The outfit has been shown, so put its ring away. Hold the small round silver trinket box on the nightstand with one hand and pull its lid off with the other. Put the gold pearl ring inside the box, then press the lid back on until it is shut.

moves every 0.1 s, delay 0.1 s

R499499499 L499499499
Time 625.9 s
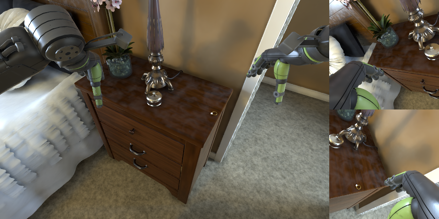C546 R567579344500600500476500597096t515488623i521606624m504606625r487607622l472604602e627537267 L455580345499600500524500403096t515512623i521394624m504394625r487393622l472396602e398555284

R499501499 L499501499
R499506499e500508500 L499506499e500507500
R499513498e500516500 L499514499e500515500
R500519498e500521500 L500520498e500521500
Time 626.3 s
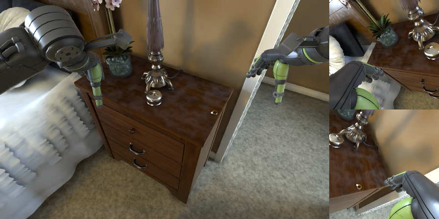C546 R567579344500600499476501597096t515488623i521606624m504606625r487607622l472604602e627536267 L455581345499600500524500403096t515512623i521394624m504394625r487393622l472396602e398554284

R500523499e501524500 L500523499e500523500
R499524499e501524501 L499524499e500523500
R499518499e500520500 L499519499e500519500
R499518499e500519500 L499518499e500519500
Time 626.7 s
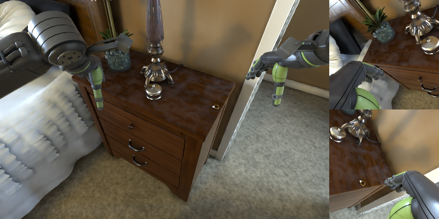C546 R567581344500600499476501597096t515488623i521606624m504606625r487607622l472604602e627538267 L455583345499600500524500403096t515512623i521394624m504394625r487393622l472396602e398556284

R499517499e500519500 L499517498e500519500
R499516499e500519500 L500516499e500519500
R500517499e500520500 L500518499e501519501
R500518499e500520499 L500519499e500520500
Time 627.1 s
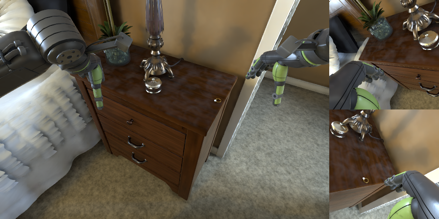C546 R567580344500600499476501597096t515488623i521606624m504606625r487607622l472604602e627538268 L455582345499600500524500403096t515512623i521394624m504394625r487393622l472396602e398556284

R499520499e500521500 L499520499e500521500
R499519499e500520500 L499519499e500520500
R499513499e500517499 L499514499e501517500
R499506499e499510499 L499506499e501510501
